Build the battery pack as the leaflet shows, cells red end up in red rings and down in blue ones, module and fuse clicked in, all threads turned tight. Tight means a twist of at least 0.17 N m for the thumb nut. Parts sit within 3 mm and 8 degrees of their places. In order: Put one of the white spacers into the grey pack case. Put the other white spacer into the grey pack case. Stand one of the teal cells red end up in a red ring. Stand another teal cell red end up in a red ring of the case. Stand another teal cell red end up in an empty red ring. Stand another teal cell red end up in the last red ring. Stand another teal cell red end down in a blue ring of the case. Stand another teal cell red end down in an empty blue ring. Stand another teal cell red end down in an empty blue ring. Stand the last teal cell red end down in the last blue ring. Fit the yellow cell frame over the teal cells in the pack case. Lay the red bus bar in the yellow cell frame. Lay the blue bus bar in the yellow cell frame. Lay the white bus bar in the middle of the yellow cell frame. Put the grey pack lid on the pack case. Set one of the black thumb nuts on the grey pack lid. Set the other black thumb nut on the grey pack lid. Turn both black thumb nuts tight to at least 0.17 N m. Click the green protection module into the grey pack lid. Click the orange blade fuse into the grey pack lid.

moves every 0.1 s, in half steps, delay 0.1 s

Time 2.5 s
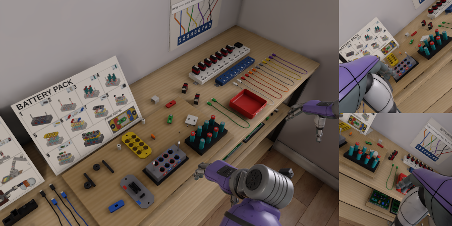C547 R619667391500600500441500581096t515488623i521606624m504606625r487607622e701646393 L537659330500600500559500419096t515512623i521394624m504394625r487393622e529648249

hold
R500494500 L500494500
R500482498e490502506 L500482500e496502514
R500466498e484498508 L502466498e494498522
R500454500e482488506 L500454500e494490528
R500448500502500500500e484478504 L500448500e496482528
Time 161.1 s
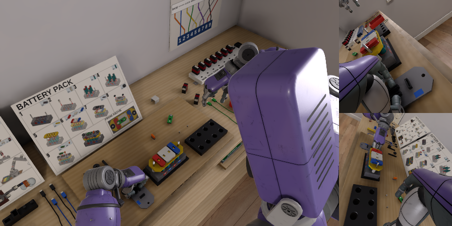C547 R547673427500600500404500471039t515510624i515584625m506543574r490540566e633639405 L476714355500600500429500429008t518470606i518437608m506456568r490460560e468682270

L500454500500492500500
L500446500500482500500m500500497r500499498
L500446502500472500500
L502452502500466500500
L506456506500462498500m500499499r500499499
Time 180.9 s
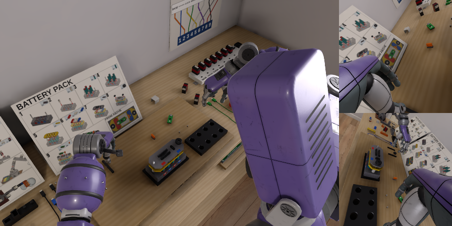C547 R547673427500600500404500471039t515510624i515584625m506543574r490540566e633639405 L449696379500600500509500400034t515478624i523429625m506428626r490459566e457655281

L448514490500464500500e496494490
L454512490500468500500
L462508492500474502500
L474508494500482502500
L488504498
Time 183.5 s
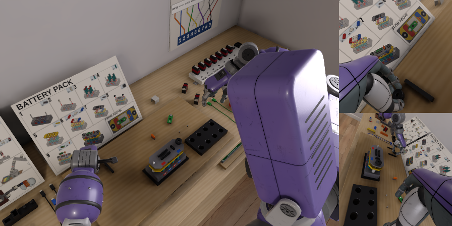C547 R547673427500600500404500471039t515510624i515584625m506543574r490540566e633639405 L437710376500600500535500406018t515470624i524437625m506437625r490459564e458660279

L500498500t501490497i499507498m500505498r500500497
L502488500
L508474500r500499497
L528454498t502489497
L550442494r500499497
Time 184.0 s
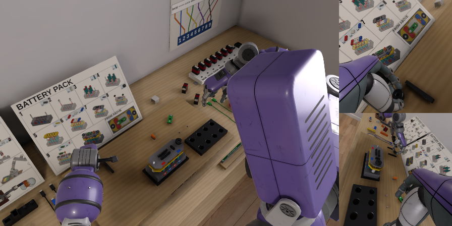C547 R547673427500600500404500471039t515510624i515584625m506543574r490540566e633639405 L439706376500600500535500406017t515470624i524438626m506438625r490459559e457658279

L572440490t502488497
L586446488t502487496i498507498m500505498r500499498e494478490
L594452488t502486496e494476494
L598452488i498508497r500499499
L598454488
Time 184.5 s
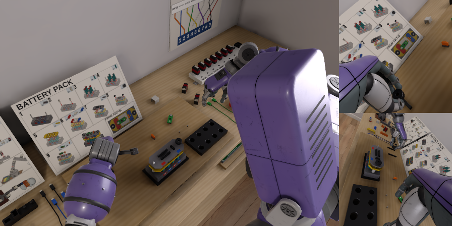C547 R547673427500600500404500471039t515510624i515584625m506543574r490540566e633639405 L459692373499600500535500407017t515470624i524438626m507438625r490457556e456653277

L596452488
L596456488
L594460488
L582474490
L566492492
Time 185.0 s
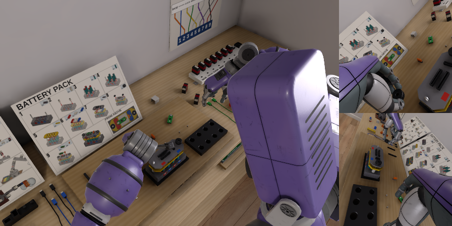C547 R547673427500600500404500471039t515510624i515584625m506543574r490540566e633639405 L484681370500600500535500407017t515470624i523438625m507438625r490457556e457650283

L540510496
L520522498
L506522500
L500518500
L500510500
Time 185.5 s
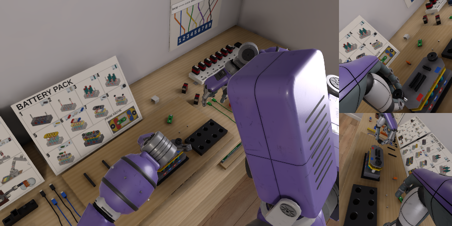C547 R547673427500600500404500471039t515510624i515584625m506543574r490540566e633639405 L491684370500600500535500406017t515470624i523438625m507438625r490457556e458652286

hold
L500500500
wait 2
L498504502
L498508502502498498500
L500510502
